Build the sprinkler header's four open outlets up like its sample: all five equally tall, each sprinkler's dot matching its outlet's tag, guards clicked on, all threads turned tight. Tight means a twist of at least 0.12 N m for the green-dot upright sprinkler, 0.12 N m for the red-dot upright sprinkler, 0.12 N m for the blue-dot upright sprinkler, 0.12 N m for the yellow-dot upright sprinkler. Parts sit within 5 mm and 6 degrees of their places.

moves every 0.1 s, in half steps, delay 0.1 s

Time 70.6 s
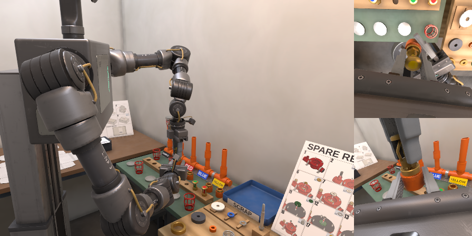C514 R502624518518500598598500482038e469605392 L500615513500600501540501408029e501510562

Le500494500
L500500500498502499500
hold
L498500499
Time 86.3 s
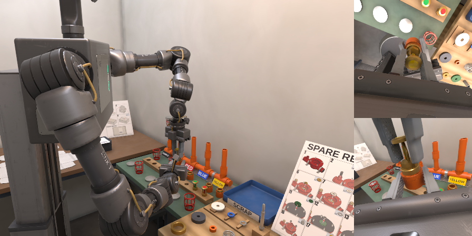C514 R502624518519500598598500481038e468605392 L500615513500600501574500433029e501511562

R497500500500496500528
hold
hold
hold
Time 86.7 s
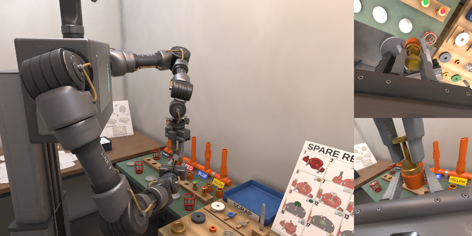C514 R501624518518500598598500482052e468605392 L500615513500600501573500432029e501511562

hold
hold
R500500497 L500496500
R498500489 L500488500
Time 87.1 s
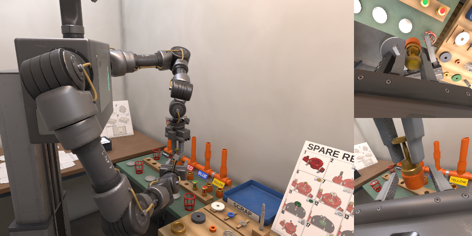C514 R501624518517500598598500483066e469605392 L500615513500600501573500432029e501511562

R497498478 L500474500
R492498464 L506450502500494500500
R490500450 L518434506500486500500
R487500440 L543436520500480500500e481444516
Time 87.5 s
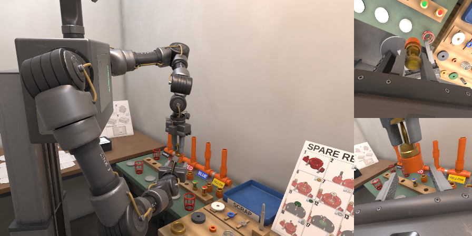C514 R500624512517500598598500483066e468605387 L502608513500600500576500434029e500507563

R486500435 L568450533500476500500e479456522
R488500439 L585472544500474500500e483478520
R491500448 L594488548500474500500e490494513
R494500461 L596498552500474500500e497504508
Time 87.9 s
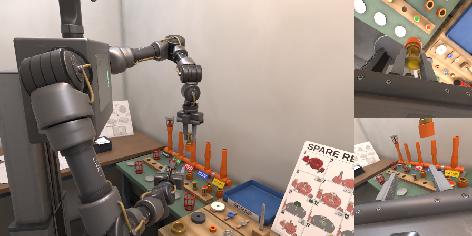C514 R498624499518500598598500482066e466605374 L517599521500600501586500449029e496498568

R496498472 L593498552501474498500e503508500
L592500554501472498500e508506489
R498500496 L590500557501472498500
L589498562501474498500
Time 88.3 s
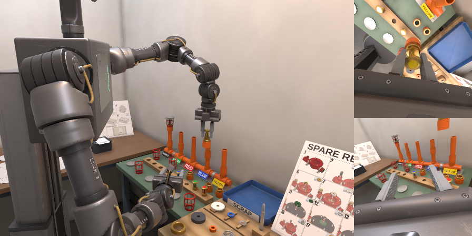C514 R497624494517500598598500483066e464604368 L537599532499600500595501468029e496499567

L585500566501474498500
L578502569501474498500
L565506566501478498500
L546520552501482498500
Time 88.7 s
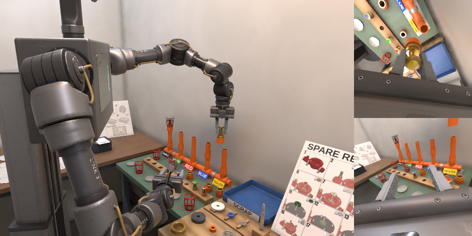C514 R497624494517500598598500483066e464604368 L555599547499600500599501487029e500503562

L529534534501484498500
L514534518500488500500
L504524505500494500500
L500512500
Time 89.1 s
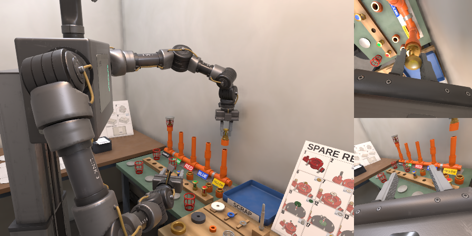C514 R497624494517500598598500483066e464604368 L561605553500600500600500497029e503510557

R498500499 L498502499
hold
hold
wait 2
L500506500497500498500
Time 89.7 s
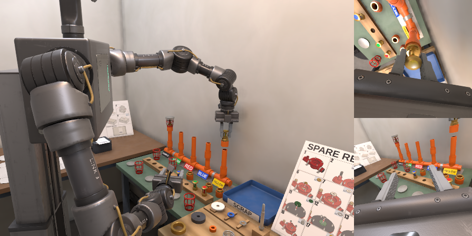C514 R497624494517500598598500483066e464604368 L561606553500600500600500497029e503511557

L501516498492498497500
L500526500
L500530500
L501530498498502499500
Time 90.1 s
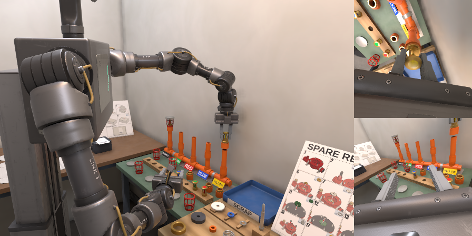C514 R497624494517500598598500483066e464604368 L561610553501600497600499498029e503514559

L500528500
L500520500
L500512500
L497506500
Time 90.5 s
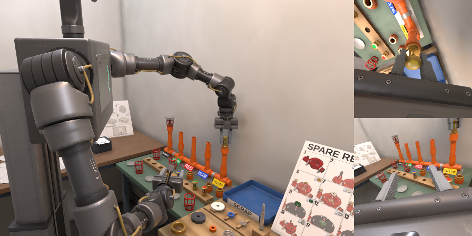C514 R497624494517500598598500483066e464604368 L561616553501600496600498497029e503518558

hold
hold
hold
L500502500500500500515
hold
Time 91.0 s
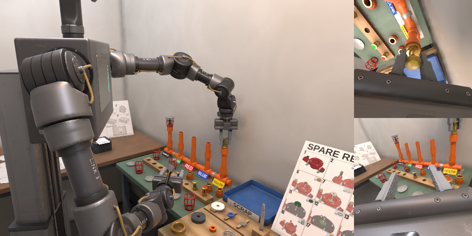C514 R497624494517500598598500483066e464604368 L561616553502600496600498497029e503518558

hold
hold
hold
hold
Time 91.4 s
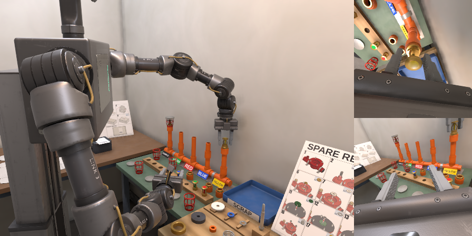C514 R497624494517500598598500483066e464604368 L561617553502600496600498497044e503519558

L500492500
L500480500
L500460500500498500500
L498440499
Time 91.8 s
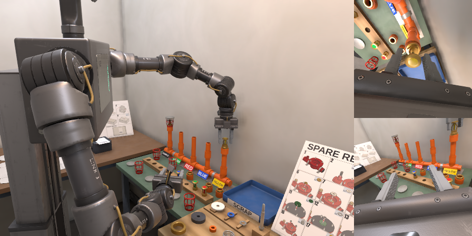C514 R497624494517500598598500483066e464604368 L561614553502600496600498498044e503517558

L496436492500494500500
L486450482502486501500
L474482468500478503500
L461518448500472503500
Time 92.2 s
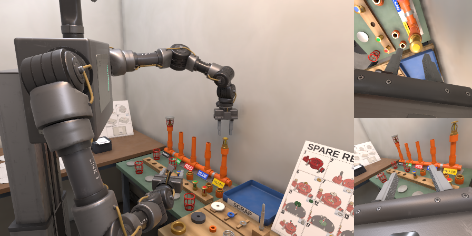C514 R497624494517500598598500483066e464604368 L559602551502600497600498506044e501509561

L453548440500468503500
L451566436502464501500
L452572437502462501500
L452576437500462500500
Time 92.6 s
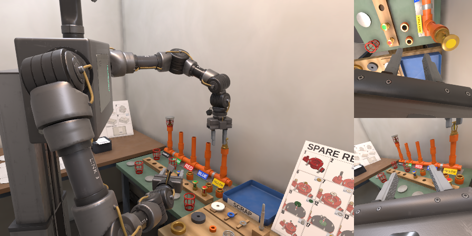C514 R497624494517500598598500483066e464604368 L549613538501600498595500530044e500514564

L454578441500462500503
L455584444500460503500
L460584447502460501500
L463586452502462501500
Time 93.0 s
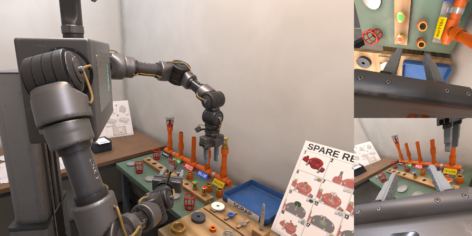C514 R497624494517500598598500483066e464604368 L539631525500600499582500557047e501527562

L470582463500466500500
L479572474500472500500
L488554486500480500500
L495536494500486500500
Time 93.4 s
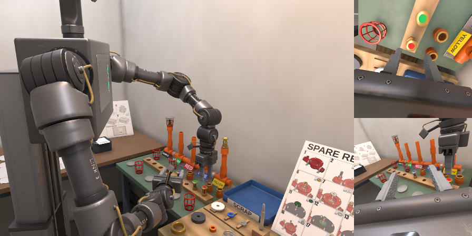C514 R497624494517500598598500483066e464604368 L533647518500600500567500574047e500541556

L498520499
hold
L500500500501500498500
L500498500
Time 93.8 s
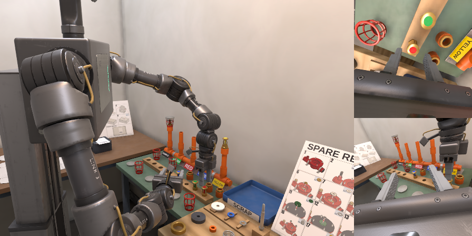C514 R497624494517500598598500483066e464604368 L533651517500600500563500577047e500546554

hold
L499504502
L500512500
L500524500
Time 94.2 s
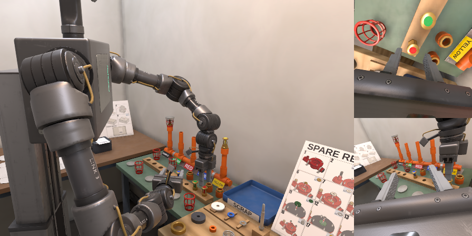C514 R497624494517500598598500483066e464604368 L533652518500600501563499577047e500546554

L498538499
L497546500
L500544500
L500536500
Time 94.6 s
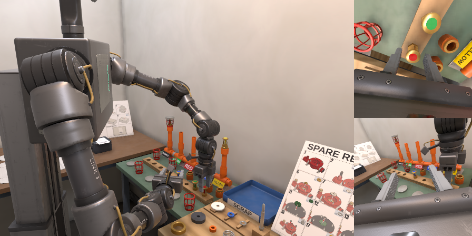C514 R497624494517500598598500483066e464604368 L533660518500600500563500577047e499551551

L500524500
L498512499
L498504499
hold
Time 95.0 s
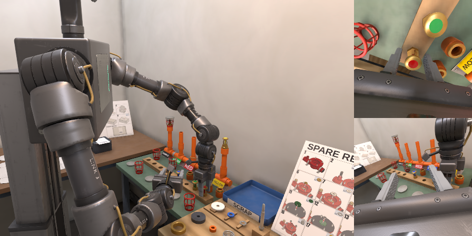C514 R497624494517500598598500483066e464604368 L533665517500600500563499577047e498555549

L500500500499500502460
L500500500499500502460
L500500500500500500460
L500500500501500498460
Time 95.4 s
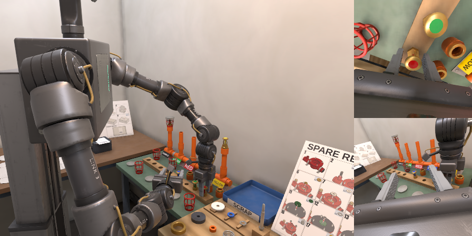C514 R497624494517500598598500483066e464604368 L532665517500600500563500577034e498555548

hold
hold
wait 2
L500488500
L500478500500498500500
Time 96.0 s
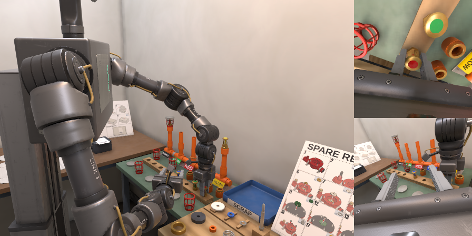C514 R497624494517500598598500483066e464604368 L532665517500600500563500577029e498555548

L503468502500492500500
L505466504500484500500
L512468507500474500500
L520474507499468502500
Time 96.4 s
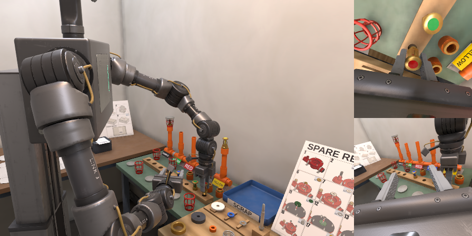C514 R497624494517500598598500483066e464604368 L533659518500600500558499581029e499551551

L524480511499466502500
L526484512500464500500
L527486510501464498500
L527486510501464498500
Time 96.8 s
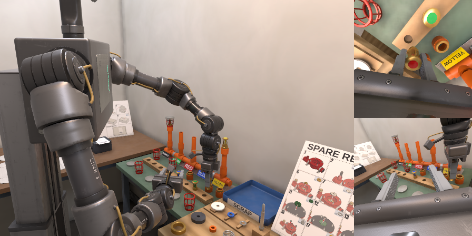C514 R497624494517500598598500483066e464604368 L538654520500600500536500593029e499550552

L528486513500464500500
L528488513500464500500
L529490514500464500500
L528492513500466500500
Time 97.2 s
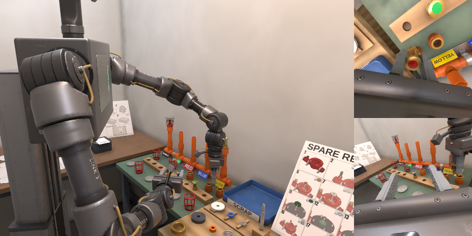C514 R497624494517500598598500483066e464604368 L544651523500600500509500600029e500549550

L529494512500466500500
L529498512501466498500
L523504510501470498500
L512510507500478500500
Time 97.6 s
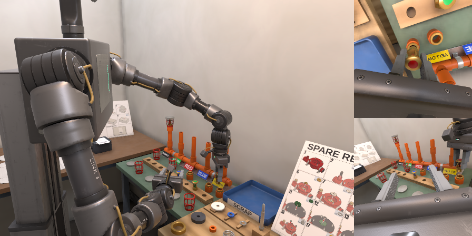C514 R497624494517500598598500483066e464604368 L550650526500600500483500599029e502550545

L505508504500488500500
hold
hold
hold
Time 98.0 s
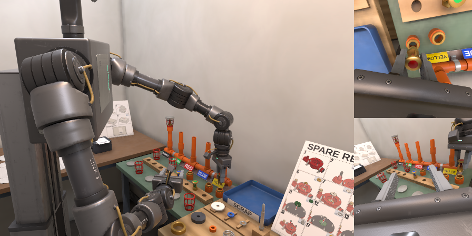C514 R497624494517500598598500483066e464604368 L552652526500600500473500596029e502551542

L500506500500488500500
L500514500500474500500
L500518500500468500500
L501518498500464500500
